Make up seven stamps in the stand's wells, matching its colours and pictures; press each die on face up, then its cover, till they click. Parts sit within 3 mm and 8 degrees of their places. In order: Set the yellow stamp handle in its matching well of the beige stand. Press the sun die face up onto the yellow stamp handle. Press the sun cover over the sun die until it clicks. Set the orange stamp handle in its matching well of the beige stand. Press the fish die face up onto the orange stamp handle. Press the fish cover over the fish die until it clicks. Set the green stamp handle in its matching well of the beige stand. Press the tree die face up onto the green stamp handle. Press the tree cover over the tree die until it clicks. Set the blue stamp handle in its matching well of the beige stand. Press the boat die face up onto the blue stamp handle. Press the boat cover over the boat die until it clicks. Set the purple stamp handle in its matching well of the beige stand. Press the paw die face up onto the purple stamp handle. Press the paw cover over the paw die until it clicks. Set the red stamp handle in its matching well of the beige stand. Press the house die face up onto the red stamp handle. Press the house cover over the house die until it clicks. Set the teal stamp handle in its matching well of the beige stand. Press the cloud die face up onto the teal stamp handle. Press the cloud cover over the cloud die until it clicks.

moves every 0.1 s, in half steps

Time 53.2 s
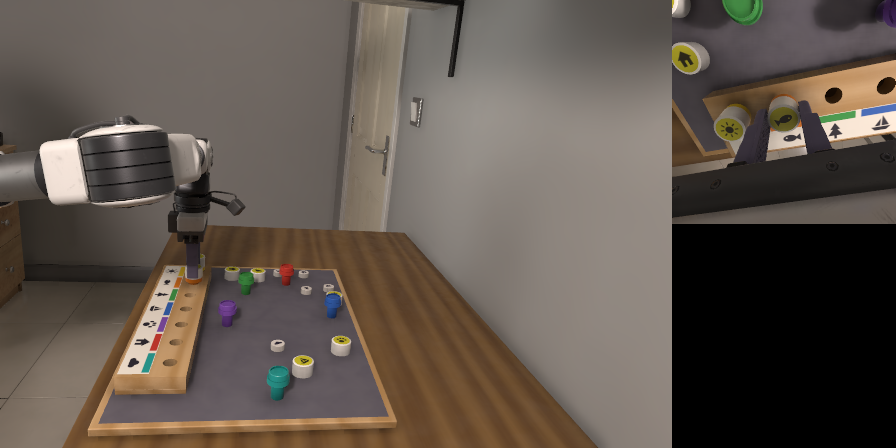C516 R439601485501600500517500401032e445531396

R500514500
R500504500
R500496500
R499490498
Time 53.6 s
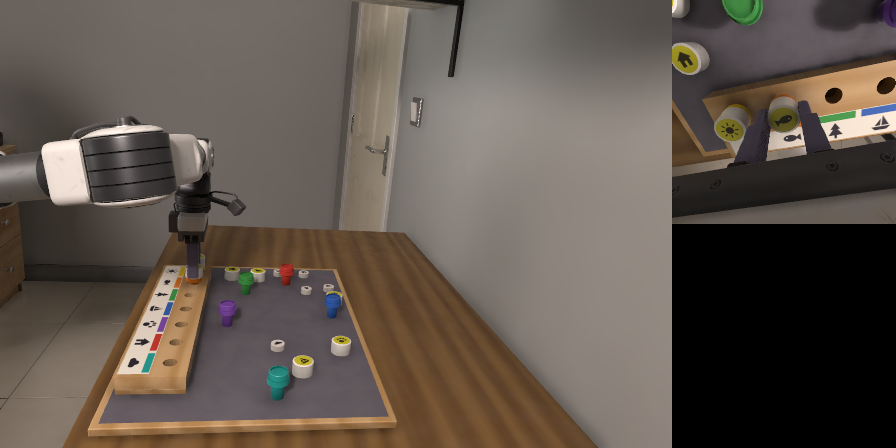C516 R439601485500600500517500401032e445531396

R499488498
hold
hold
hold
R500506500
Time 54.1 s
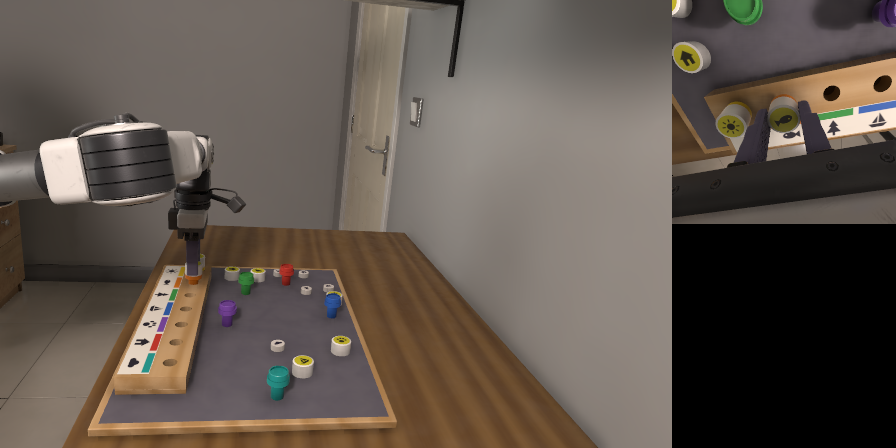C516 R439600484500600500517500401032e445530396

R500512500500500500513
hold
hold
hold
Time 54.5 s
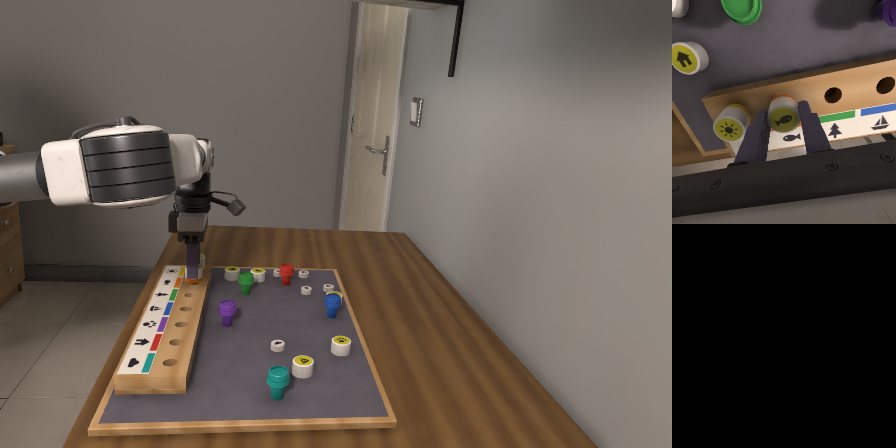C516 R439601484500600500517500401032e445531396

hold
hold
hold
R501490502
R507478503
